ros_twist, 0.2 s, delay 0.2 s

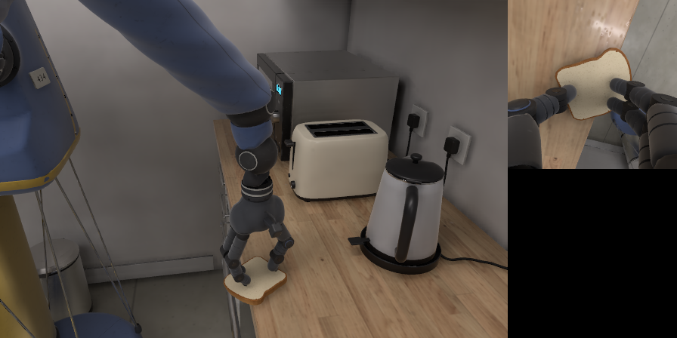R 632 -454 37, 1 0 -100, -97 -23 -1, 45, tips 0 -34 177, 15 34 179, -15 33 178. Camera 521 -1091 594, 14 88 -45, 99 -16 0

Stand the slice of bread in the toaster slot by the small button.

twist: {linear: {x: -0.104, y: -0.039, z: -0.010}, angular: {x: 0.17, y: -0.62, z: -0.04}}
gripper: {position: 0.050}
thumb: {thumb_x: 0.000, thumb_y: 0.000, thumb_z: 0.000}
index: {index_x: 0.000, index_y: 0.000, index_z: 0.000}
middle: {middle_x: 0.000, middle_y: 0.000, middle_z: 0.000}
